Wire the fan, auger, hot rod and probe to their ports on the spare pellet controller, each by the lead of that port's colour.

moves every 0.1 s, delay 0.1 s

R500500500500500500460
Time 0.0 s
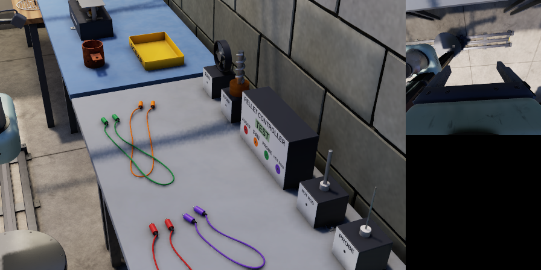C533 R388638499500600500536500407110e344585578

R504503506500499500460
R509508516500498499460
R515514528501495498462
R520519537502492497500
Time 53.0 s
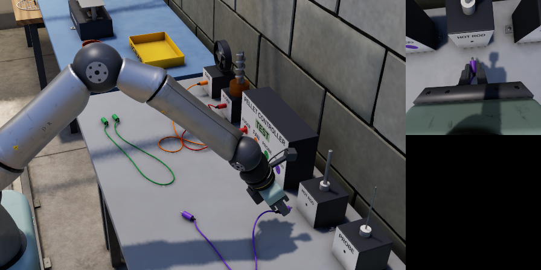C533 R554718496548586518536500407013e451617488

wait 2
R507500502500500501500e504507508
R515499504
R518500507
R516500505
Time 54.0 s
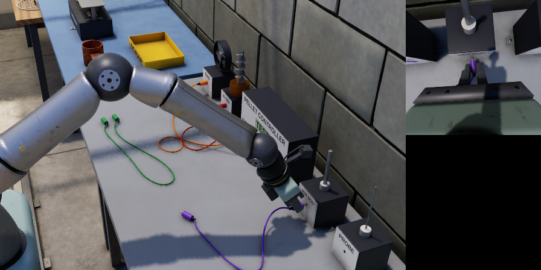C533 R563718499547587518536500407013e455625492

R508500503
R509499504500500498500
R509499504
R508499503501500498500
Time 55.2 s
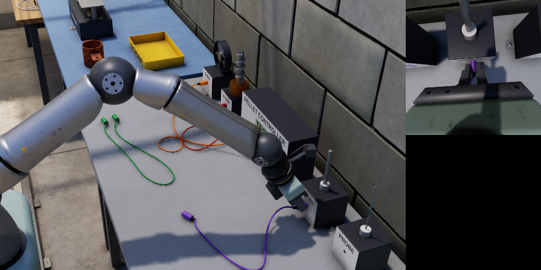C533 R565718500547587518536500407013e457627493

R499499500500500501518
hold
hold
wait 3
R494491498500495500500
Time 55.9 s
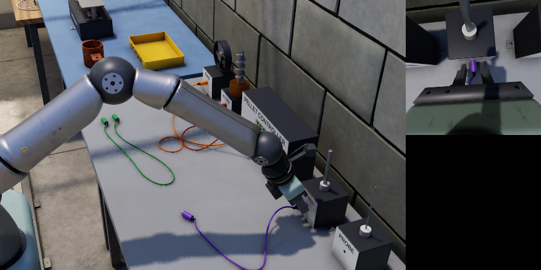C533 R565718500546587518536500407031e457627493

R486481497500490500500
R480478497500483500500
R476482500500475500500
R473485500501471500500
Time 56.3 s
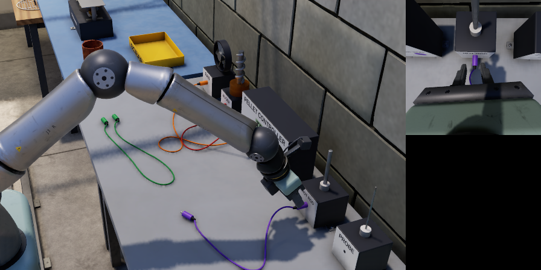C533 R559712499543587524550500413031e453620487

R469487500501470500500e491484477
R466490501500470500500e492488482
R465494502500470501500
R465497501500469501500
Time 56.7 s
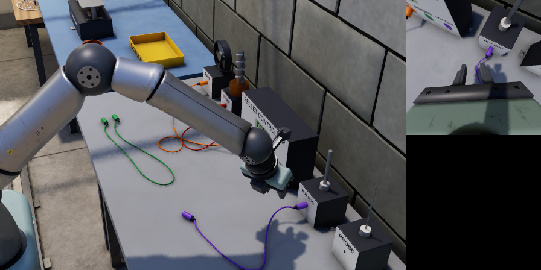C533 R546706499529587541583499444031e449612476

R465499502500469500500
R463501502500470500500
R464502501500470501500
R464502501500469501500
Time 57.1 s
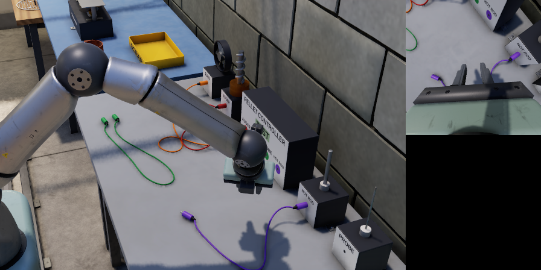C533 R530705500507587549599499487031e447609470

R464503501500469501500
R464504501500470500500
R465505500500470500500
R466506499500471501500e499499504
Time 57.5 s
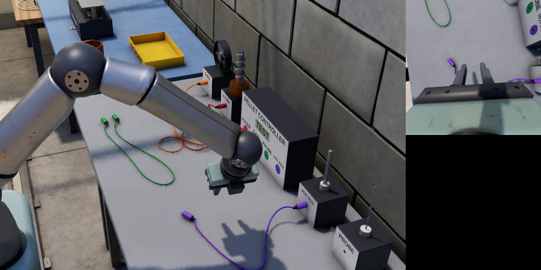C533 R514706500484587547594500534031e446608468

R469507499500473501500e500499506
R474509499500477500500
R479511499500481500500
R484512499500487500500
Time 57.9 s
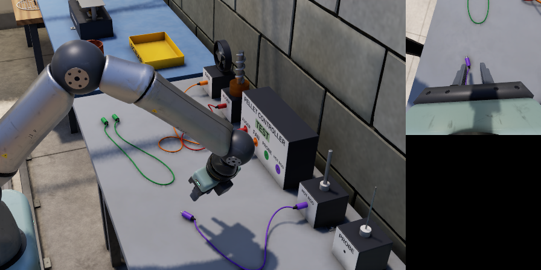C533 R500710499466587537573500569031e446608469

R490512500500493500500
R495509500500497500500
R499506500
hold
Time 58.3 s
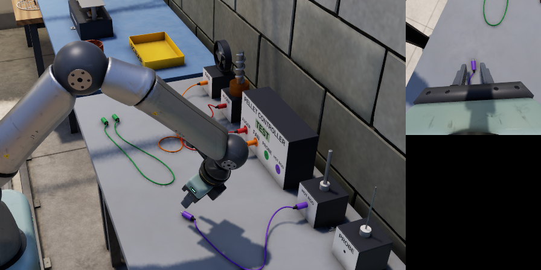C533 R495714499461587532563500578031e447609470

hold
R500500500
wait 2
R499511500
R497522501
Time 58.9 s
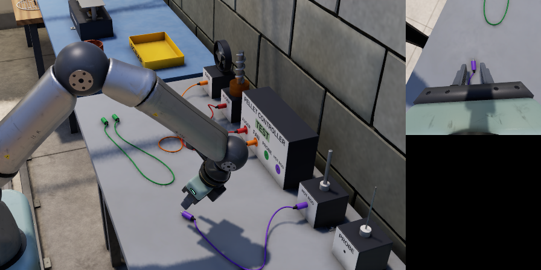C533 R495716499461587532563500578031e447609470

R497525502
R497522502499500500500
R498516501
R498510501
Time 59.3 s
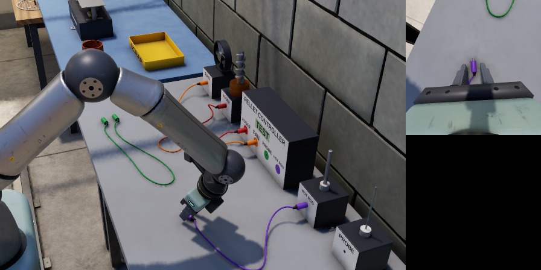C533 R494726500461587531563500578031e451613470

R499504500
R500501500
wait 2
R500500500500500500468
hold
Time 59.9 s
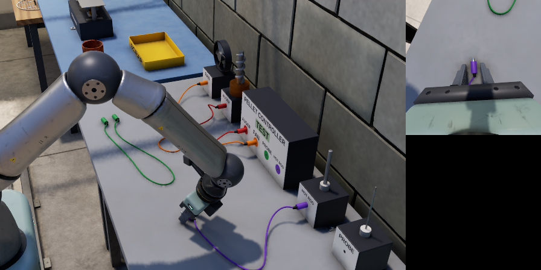C533 R494728500461587531563500578031e452614471

hold
hold
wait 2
R501489501500504500500
R503477502500510500500
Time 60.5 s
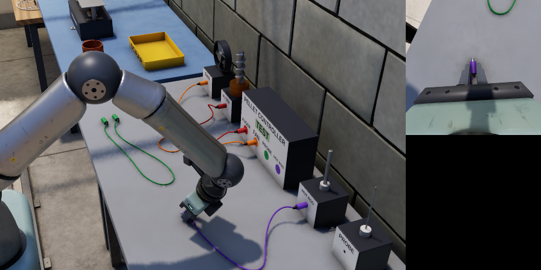C533 R493728500461587531563500578013e452614471

R505472504500518500500
R507474507500524500500
R511476511501528500500e481484502
R516478514501530500500
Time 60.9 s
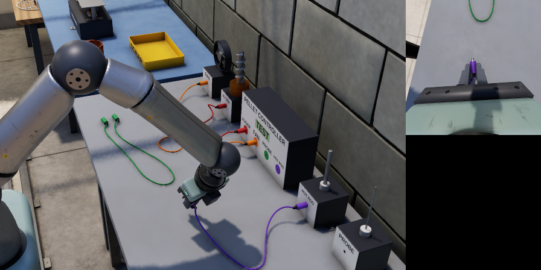C533 R496717502470587540580500559013e445607469

R520483518500530500500
R522488520500530500500
R524494521500530500500
R525498520500530500500
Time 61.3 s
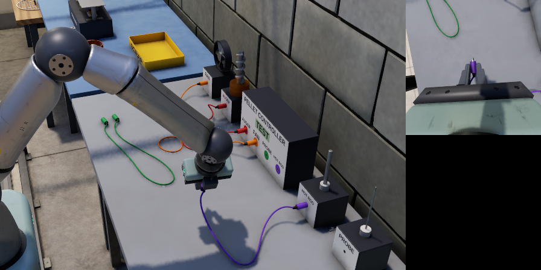C533 R504709510491587549599500517013e439602472

R525501520500530500500
R525503520500531500500
R526504519500531500500
R526505518500530499500
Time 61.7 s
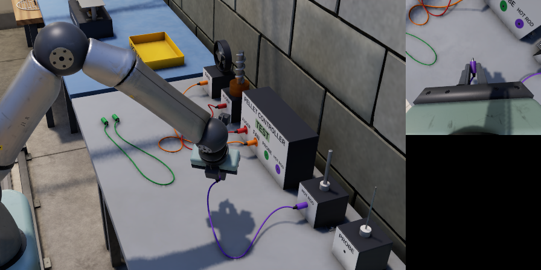C533 R515709519514587548596501470013e437602477

R525506516499530499500
R524507515500530500500
R524508514500529500500e497514540
R523509512500527500500
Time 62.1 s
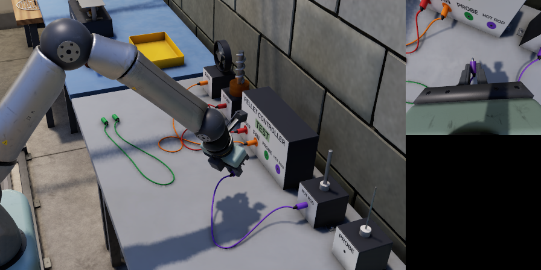C533 R526712526534587536572501431013e437605489

R520509511500524500500
R518509507499520500500
R516509506499513499500
R513508505500507499500
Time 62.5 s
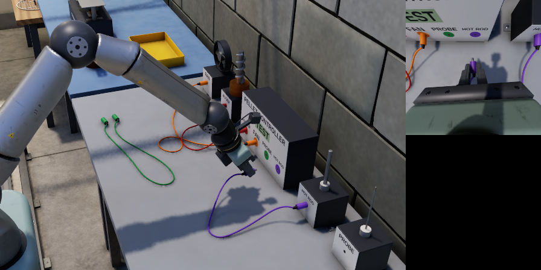C533 R536716530544587521542501409013e436613506

R509505502
R504503502500501500500
hold
hold
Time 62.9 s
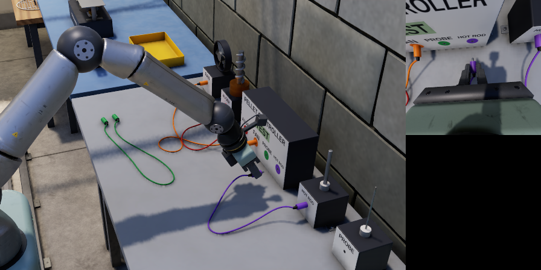C533 R540718532546587518536500407013e437618511

R500500499
hold
hold
R507500502
